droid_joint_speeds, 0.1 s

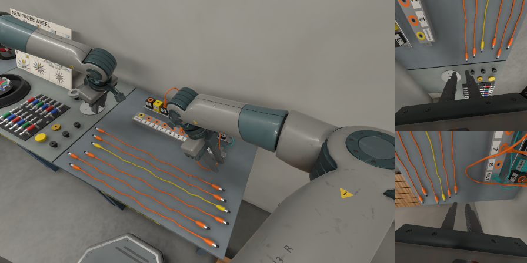R joints 101 29 -111 112 -95 100 2, 557 -231 146, 5 -47 -88, 98 -15 14, 25. L joints 100 36 -110 110 -96 100 -15, 571 291 147, 2 46 -89, -100 -3 -4, 26. Torso joints 721. Base. Camera 263 -250 682, 58 20 -79, 42 -90 8

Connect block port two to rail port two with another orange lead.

[-0.26, -0.35, -0.45, -0.26, -0.16, 0.05, -0.15, 0.81, -0.32, -0.32, -0.37, -0.09, -0.36, 0.15, 0.27, 0.80, -0.003, 0.000, 0.000, 0.00]
